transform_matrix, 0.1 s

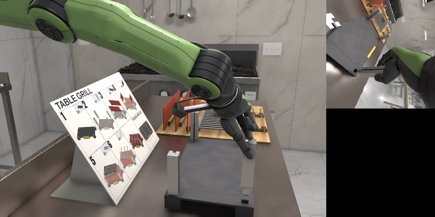R 291 -805 1044, 12 -47 -87, 96 29 -3, 21, tips 17 26 124, 24 63 125, 6 62 125, -10 43 56. Base. Camera -291 -946 1318, 81 50 -30, 52 -85 -2
matrix: -0.266 0.957 0.116 0.291 0.833 0.288 -0.472 -0.805 -0.485 -0.029 -0.874 1.044; gripper: 0.021; thumb: 0.017 0.026 0.124; index: 0.024 0.063 0.125; middle: 0.006 0.062 0.125; ring: -0.010 0.043 0.056
base: 0.000 0.000 0.000

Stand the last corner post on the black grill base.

matrix: -0.264 0.957 0.115 0.293 0.832 0.287 -0.474 -0.804 -0.487 -0.029 -0.873 1.045; gripper: 0.006; thumb: 0.018 0.047 0.118; index: 0.023 0.054 0.122; middle: 0.006 0.051 0.121; ring: -0.010 0.042 0.056
